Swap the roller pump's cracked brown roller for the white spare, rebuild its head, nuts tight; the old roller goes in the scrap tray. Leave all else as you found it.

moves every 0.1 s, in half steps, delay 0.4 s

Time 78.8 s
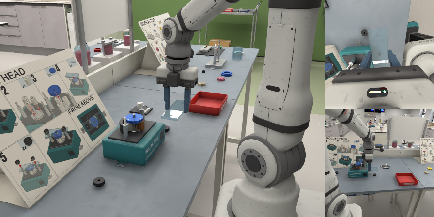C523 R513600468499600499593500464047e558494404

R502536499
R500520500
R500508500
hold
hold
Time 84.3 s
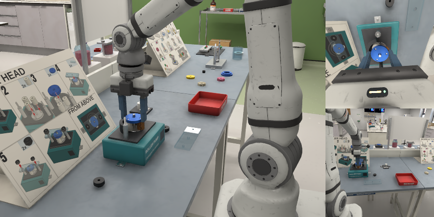C523 R479597456500600500594500465051e547495410

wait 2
R500490500
R500478500
R500466500
R499460498
R502450487500498500500
R503444467500494500500
R505452437500488500500
R506470413500486500500
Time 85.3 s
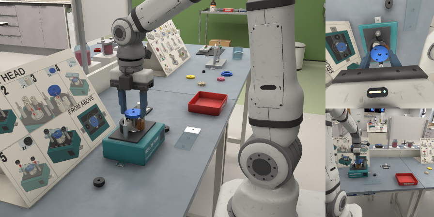C523 R479591455500600500594500465051e549494409

R506500400500484500500
R506526400500482500500
R506554411498480501500
R506572423498480501500
R505588438498482501500
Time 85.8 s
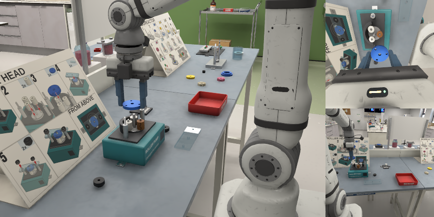C523 R480582438500600501597500475051e560494402

R504598454498482501500
R502600470498484501500
R501596480500488500500
R500580489500492500500
R501560496500494500500
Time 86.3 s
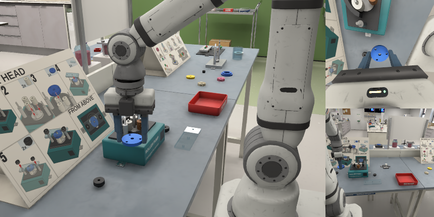C523 R481601419500600500600500492051e558494402

R502536499
R502520499
hold
R501502502
hold
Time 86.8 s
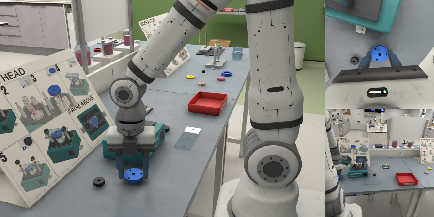C523 R481620417500600500600500499051e546494404

hold
R500500500500500500517
hold
hold
hold
hold
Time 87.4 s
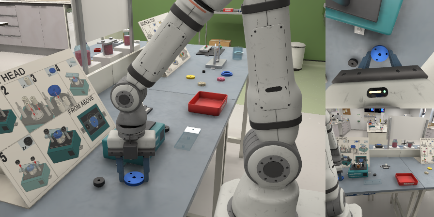C523 R481621417500600500600500499051e544495405

hold
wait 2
R500488500
R500474500500498500470
R501450502500486500500
R499430504500474500500
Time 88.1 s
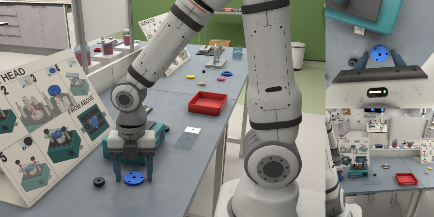C523 R481621417500600500600500499068e543495405

R500410513500458500500
R501400525500444500500
R502400542499434498500
R502410559499428498500
R503428578499426498500
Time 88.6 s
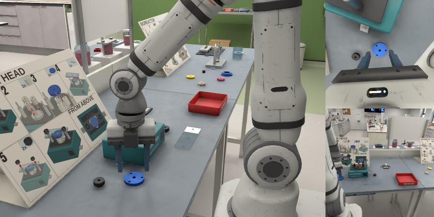C523 R481609417500600500599500512045e555494403

R504448592500426500500
R505474602502432499500
R507498602501440497500
R505518583501454497500
R501526561502468499500
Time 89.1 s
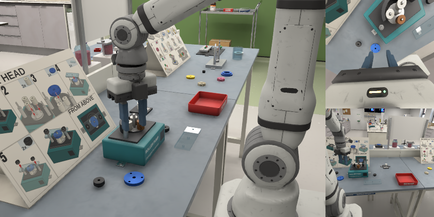C523 R482588430499600500578501563038e563494400

R502524535502482499500
R502518516500490500500
hold
hold
hold
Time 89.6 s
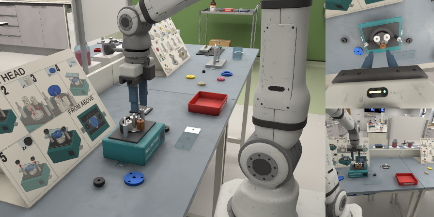C523 R483587452500600500539500592038e555494405

R500508500
R500518500
R500534500
R500544500
R500544500
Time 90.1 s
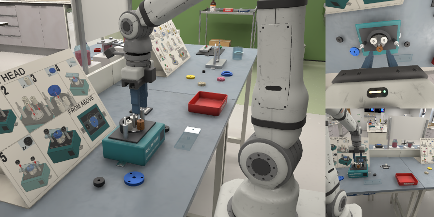C523 R483589454500600500535500594038e554494406

R499536498
R500522500
R500510500
hold
hold
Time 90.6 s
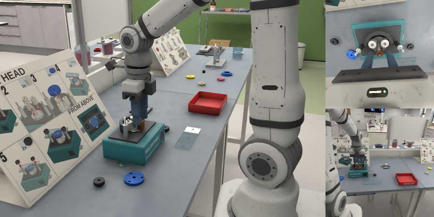C523 R483599454500600500535500594038e550494408

R500500500500500500462
hold
hold
hold
hold
hold
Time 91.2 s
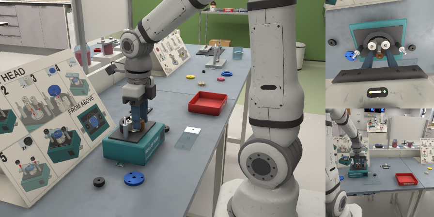C523 R483601454500600500535500594037e549494409

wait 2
R500488500
R500476500
R502464499
R500456500
R501448502
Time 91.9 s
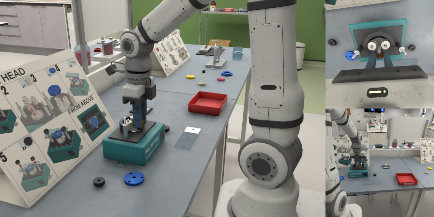C523 R483601454500600500535500594021e549494409

R504446505
R519450523
R536458546
R551470571
R562484584
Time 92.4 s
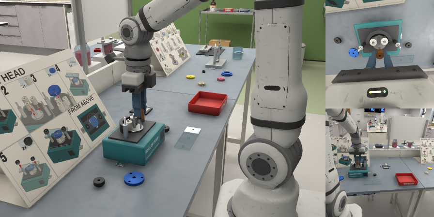C523 R483591454500600500535500594021e553494406

R566498589
R569506590
R567512591
R567516591
R566520589
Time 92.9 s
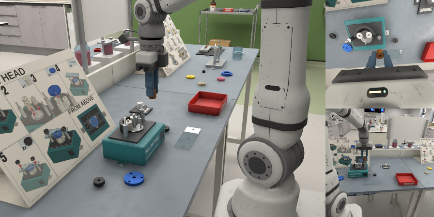C523 R495582470499600499535501594021e555494406

R568524588
R566530589
R566534587
R563538586
R562542584
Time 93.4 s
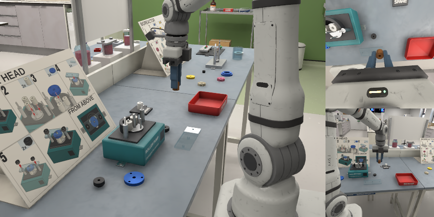C523 R511584491499600499535501594021e553495414

R562550582
R558554577
R546552562
R534546547
R522534530
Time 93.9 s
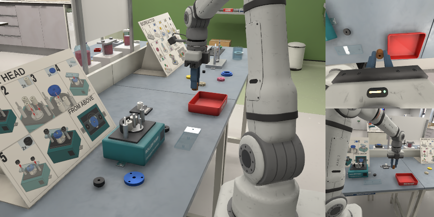C523 R530594516499600499535501594021e552500436

R511520519
R505510507
hold
hold
hold
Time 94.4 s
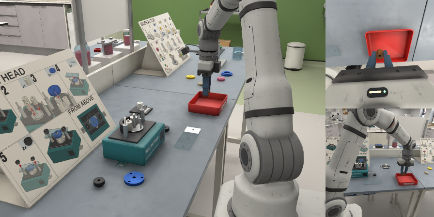C523 R540606529500600500535500594021e553505448

R500508500
R500518500
R500532500
R500544500
R500544500
R500536500
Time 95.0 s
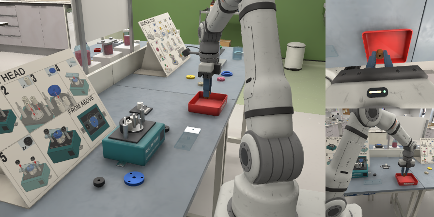C523 R540608529500600500535500594021e553505449

R500522500
R500510500
R500504500
hold
hold
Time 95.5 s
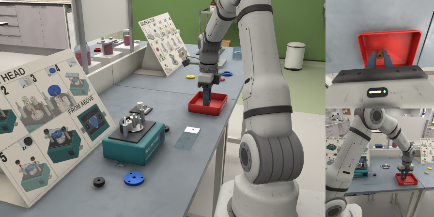C523 R540618529500600500535500594021e552508453

R500504500500500500517
hold
hold
hold
hold
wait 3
